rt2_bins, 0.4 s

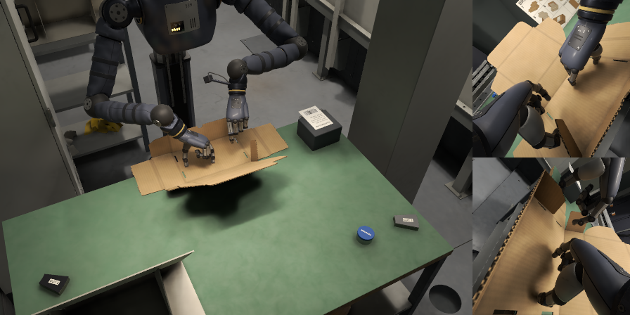R 525 -122 15, 29 -7 -95, 27 96 1, 53, tips 11 0 124, 13 91 125, 6 44 73, -10 41 65, -21 40 58. L 498 17 71, 7 -4 -100, -89 45 -8, 40, tips 12 -11 120, 15 -88 122, 6 -43 74, -10 -40 66, -22 -39 59. Base. Camera 1567 -478 1150, -63 30 -71, 43 90 0

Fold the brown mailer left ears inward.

0 128 128 128 128 128 128 123 128 128 128 128 128 128 128 128 128 128 128 128 128 128 128 114 113 123 131 131 128 147 128 129 128 128 128 128 128 128 128 128 128 128 128 128 128 128 128 128
